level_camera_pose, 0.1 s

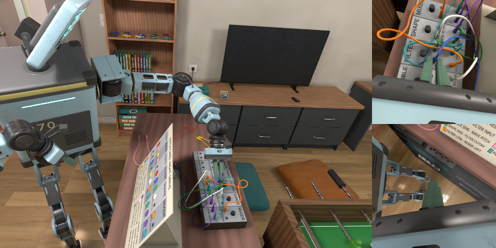R -377 595 610, 33 85 41, 77 0 -63, 0. L 182 703 672, 5 76 -65, -100 0 -7, 9. Base. Camera 781, 4 55 83, 100 -7 0
R406649403533585541577500437000 L545676418505576435400500493009 B500500500

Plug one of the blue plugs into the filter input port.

R406649402533585541577500437000 L545678418505576435400500493000
